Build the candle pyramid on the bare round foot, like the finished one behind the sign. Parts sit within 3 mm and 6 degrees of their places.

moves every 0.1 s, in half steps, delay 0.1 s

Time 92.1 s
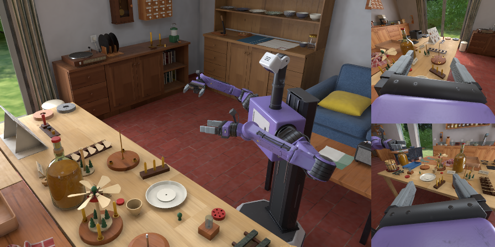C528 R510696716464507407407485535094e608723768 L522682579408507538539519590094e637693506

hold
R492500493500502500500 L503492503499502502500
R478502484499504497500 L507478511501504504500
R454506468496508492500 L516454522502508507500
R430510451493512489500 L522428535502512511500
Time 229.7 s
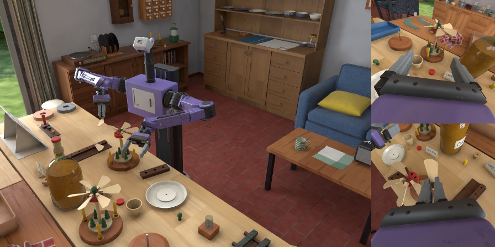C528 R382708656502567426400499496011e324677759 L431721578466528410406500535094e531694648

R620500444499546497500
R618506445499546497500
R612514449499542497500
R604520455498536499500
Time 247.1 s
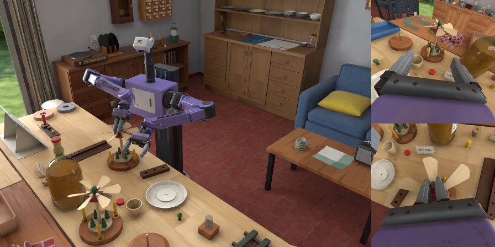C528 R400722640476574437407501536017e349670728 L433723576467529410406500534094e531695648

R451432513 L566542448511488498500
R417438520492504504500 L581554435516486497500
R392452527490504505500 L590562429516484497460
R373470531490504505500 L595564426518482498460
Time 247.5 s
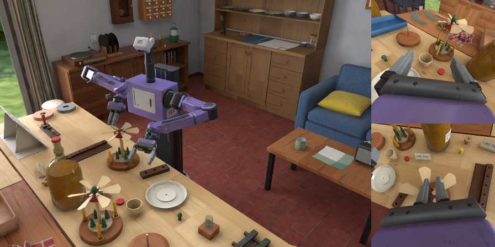C528 R388712643474571435407501538017e342667737 L445731566474536410404498527083e535699651

R368484534490504505500 L595564425518482498463
R368500534490504505500 L598564423518482498500
R372516535489506507500 L598564423518482496500
R380542531489506507500 L597564425518482496500
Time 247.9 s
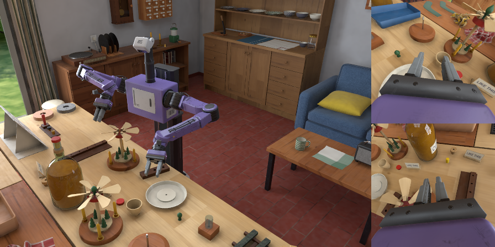C528 R366711648471566431408501540017e330671752 L462742553484546413401498517046e536701651

R389564528492504506500 L597564425518482496500
R401584525492504504500 L597564425518482498500
R409596524492504504500 L596562427518482498500
R423598521 L591558431516482497500
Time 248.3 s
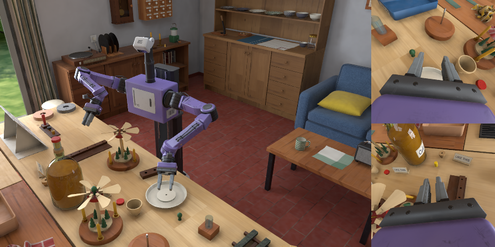C528 R348723653467562428409501542017e322680763 L478753540494555417400498506046e532699648

R437592519495502503500 L582552439516484497500
R453574514497502503500 L563540452511488498500
R467554510 L543528466509492499500
R481530506 L523514481
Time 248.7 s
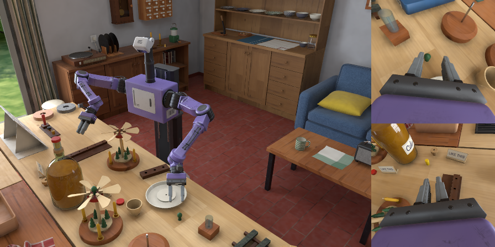C528 R339737656465559427410500543017e318688768 L490761531501562421400500499046e526699644

L511506491
hold
R500500500
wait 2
L501510496
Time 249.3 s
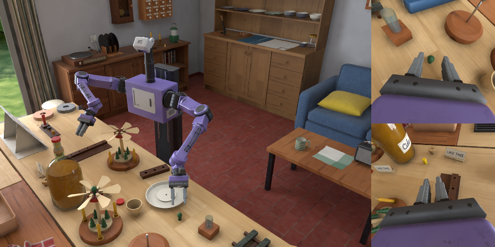C528 R338739656465559428410500543017e318689768 L491762530502562422400500498046e525699644

L501520490
L503536480
L503546472
L503546472
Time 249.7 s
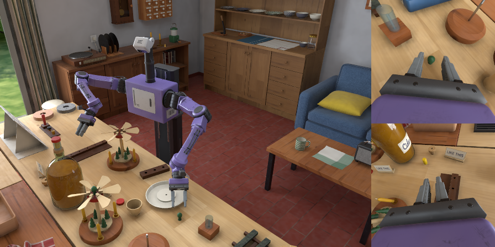C528 R338738656465559428410500543017e318689768 L492766527502562422400500498046e521700641

L502540475
R500500500498500499500 L502530482
L501522485
L499514489
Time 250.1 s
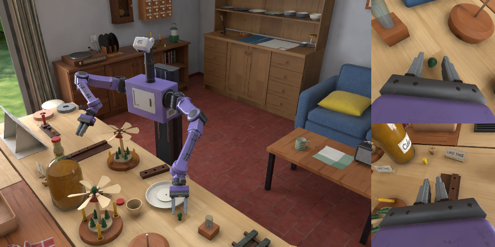C528 R338738656465559427410500543017e318689768 L492773523502562422400500498046e515703638

hold
hold
hold
L501500503500500500471
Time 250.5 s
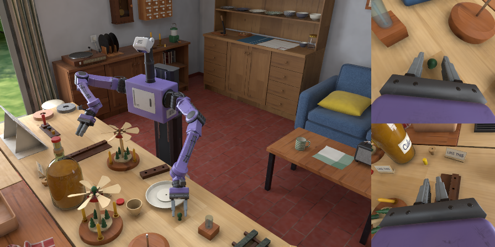C528 R338739656465559427410500543017e318689768 L492773522502562422400500498046e514704638

hold
hold
L500500500
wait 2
L497484501
L491466508
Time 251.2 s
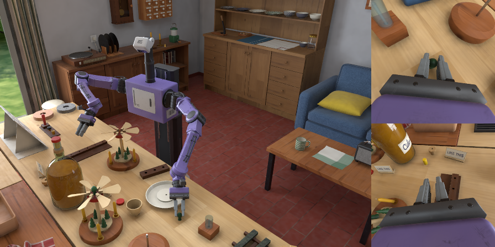C528 R338739656465559427410500543017e318689768 L492773522502562422400500498022e514704638

L471442522
L449428540
L427420553500502500500
L413420563500504500500
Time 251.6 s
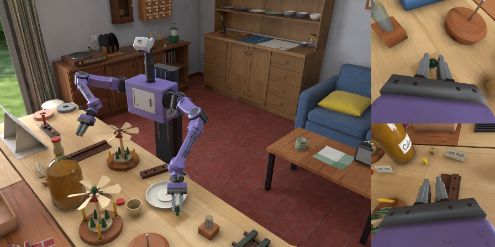C528 R338739656465559427410500543017e318689768 L487764527501562422400500498022e519698641

L406424572
L404428577500504500500
L405432582501504498500
L405436586501504498500
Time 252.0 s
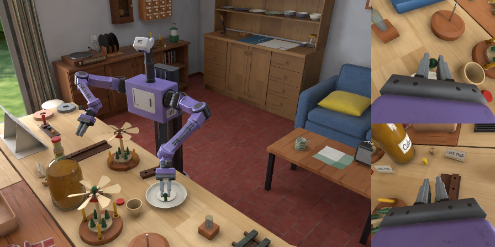C528 R338739656465559427410500543017e318689768 L471751539500562422400500500022e523693644

L408440591500504500500
L409442594500504500500
L412444597502504501500
L414444600502506501500e489472502
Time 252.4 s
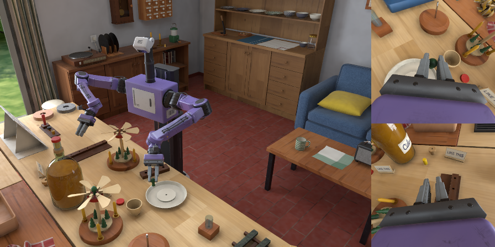C528 R338739656465559427410500543017e318689768 L456741554498562421400500502022e523687645

L415448602
L414448604500504500500
L416450605500504500500
L417450607501504498500
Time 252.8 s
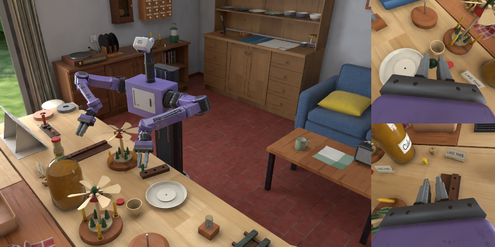C528 R338739656465559427410500543017e318689768 L442732571496562422400500505022e520681645

L417452607501506498500
L419452610
L419454610502504501500
L420454610502504501500
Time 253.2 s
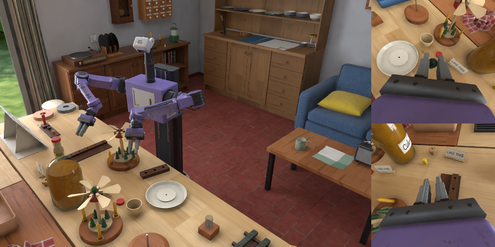C528 R338739656465559427410500543017e318689768 L428723589494562422400500508022e511672646

L424456613502506501500
L425458614
L429462617500506500500
L431464618
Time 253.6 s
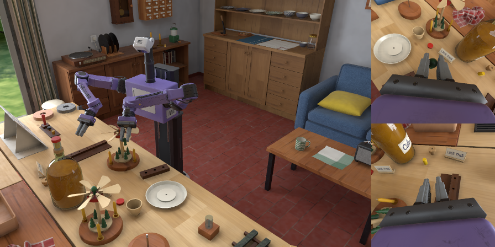C528 R338739656465559427410500543017e318689768 L415716609492562422401500510022e500663648

L436468622500506500500
L443474624
L458486623502504501500
L471498617502504501500
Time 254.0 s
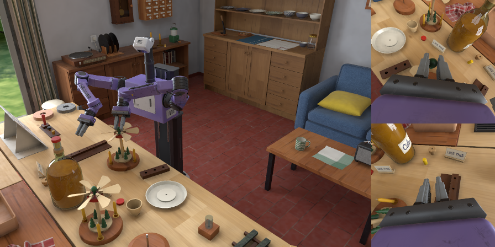C528 R338739656465559427410500543017e318689768 L405711629490562422401500513022e488656653

L488506593
L499510565
L503510535
hold
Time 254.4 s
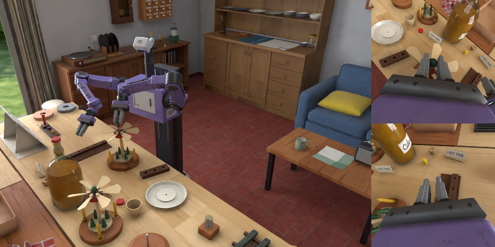C528 R338739656465559427410500543017e318689768 L403711645488562423401500515022e483653656

hold
hold
hold
L502504494
L501508490
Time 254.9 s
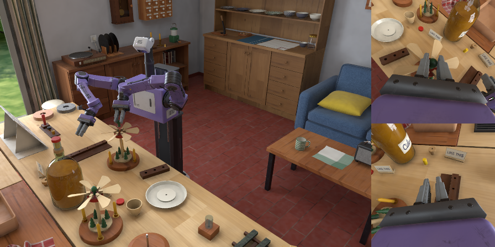C528 R338739656465559427410500543017e318689768 L403712646488563423401500515022e483653656

L501514490
L500518494
L501520498
L500520500
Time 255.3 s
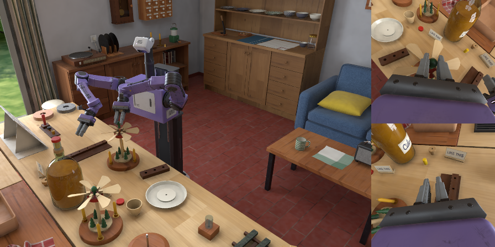C528 R338739656465559427410500543017e318689768 L403714644488563423401500515022e482654655

L500520500
L500518500
L502514501
hold
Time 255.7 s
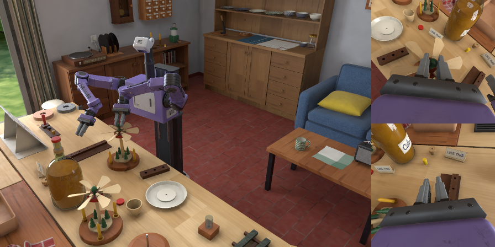C528 R338739656465559427410500543017e318689768 L403718644488562423401500515022e481655654

hold
hold
L500508500501500498500
L500514500
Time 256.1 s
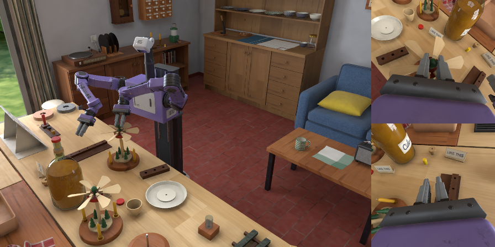C528 R338739656465559427410500543017e318689768 L403719644488562423401500515022e481655654

L499520502
L499518502
L500514500
L500506500500500500518
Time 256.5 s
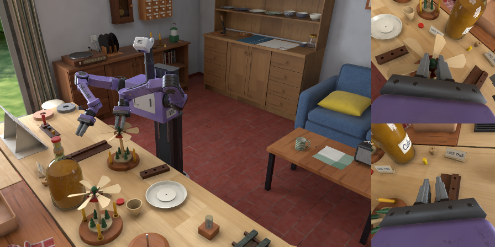C528 R338739656465559427410500543017e318689768 L403722644489563423401500515022e480656654

L500502500
hold
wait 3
L502492511
L504480525
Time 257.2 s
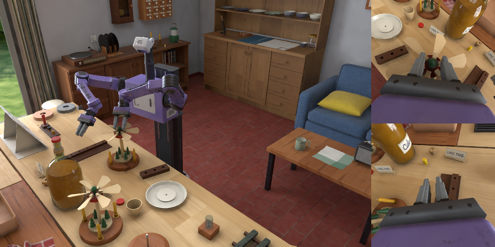C528 R338739656465559427410500543017e318689768 L403722644489563423401500515040e479656654

L507460542
L509442556500500500520
L509424568
L511412573
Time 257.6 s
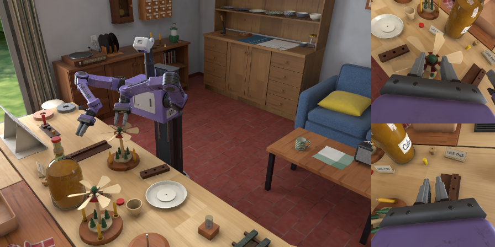C528 R338739656465559427410500543017e318689768 L404715652489563423401500515059e481652658

L510410569500500500500
L509418560
L508436545
L504456531
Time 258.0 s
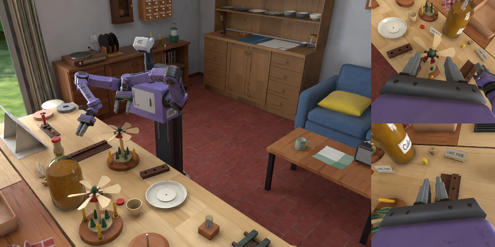C528 R338738656465559427410500543017e318689768 L406700663488562423401500515060e483646665

L503476516
L500488506
hold
hold
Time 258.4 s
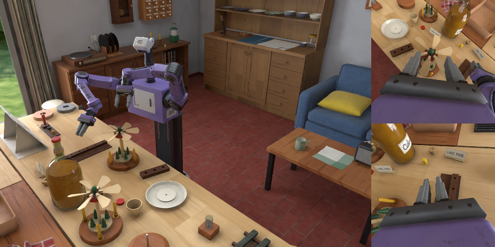C528 R338739656465559427410500543017e318689768 L406696666488563423401500515060e484645667

hold
hold
hold
hold
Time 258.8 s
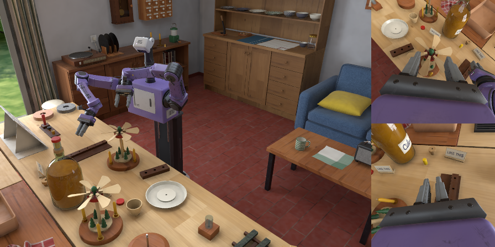C528 R338739656465559427410500543017e318689768 L406696666489563423401500515060e484645667

hold
hold
hold
hold
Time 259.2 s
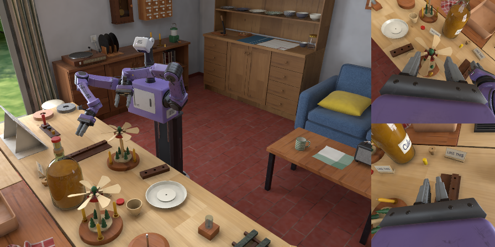C528 R338739656465559427410500543017e318689768 L406696666489563423401500515060e484645667

done
